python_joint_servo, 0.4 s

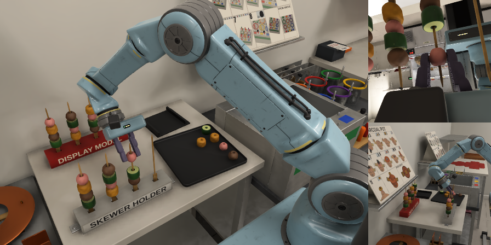R joints -29 47 -4 84 -14 105 -15, 463 269 161, -65 0 -76, 0 -100 0, 25. Torso joints 575. Base. Camera -94 481 669, 67 -47 -57, -57 -82 0
arm.servo_j([-0.512, 0.827, -0.067, 1.469, -0.240, 1.832, -0.262])
arm.gripper.move(0.025)
torso.move(0.575)
base.move(0.000, 0.000, 0.000)

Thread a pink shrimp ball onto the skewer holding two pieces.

arm.servo_j([-0.513, 0.876, -0.071, 1.484, -0.194, 1.747, -0.244])
arm.gripper.move(0.020)
